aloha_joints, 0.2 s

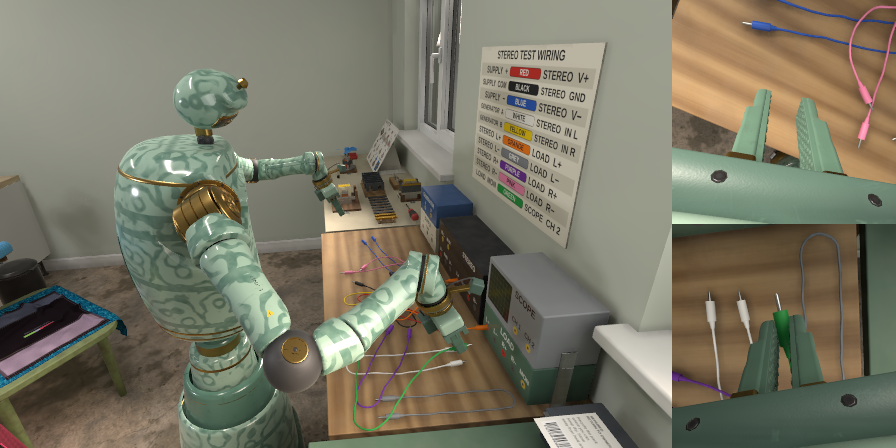R joints 35 56 -28 104 77 -94 60, 529 -391 125, 42 -3 -91, -8 -100 0, 11. L joints 42 63 -38 126 86 -106 83, 465 316 175, 40 2 -91, 1 -100 -2, 23. Torso joints 314. Base. Camera 151 -962 707, 21 89 -41, 97 -25 -7
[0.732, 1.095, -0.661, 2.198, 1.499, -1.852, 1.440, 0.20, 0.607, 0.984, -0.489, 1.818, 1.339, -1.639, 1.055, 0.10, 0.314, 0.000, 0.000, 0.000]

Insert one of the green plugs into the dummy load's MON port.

[0.732, 1.095, -0.661, 2.198, 1.498, -1.852, 1.440, 0.20, 0.632, 0.904, -0.502, 1.639, 1.249, -1.556, 0.965, 0.00, 0.314, 0.000, 0.000, 0.000]
